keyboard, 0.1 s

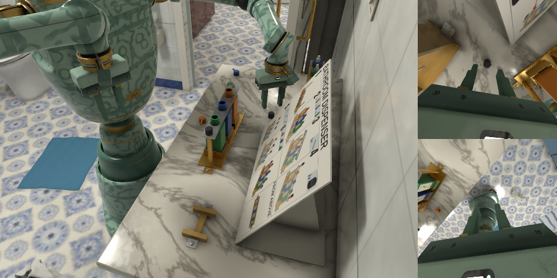R -246 417 583, 0 100 0, -78 0 -63, 33. L 182 581 825, 1 100 0, -98 1 -19, 42. Base. Camera 638, -3 66 75, 100 4 0

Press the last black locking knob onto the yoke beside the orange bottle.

L> f10
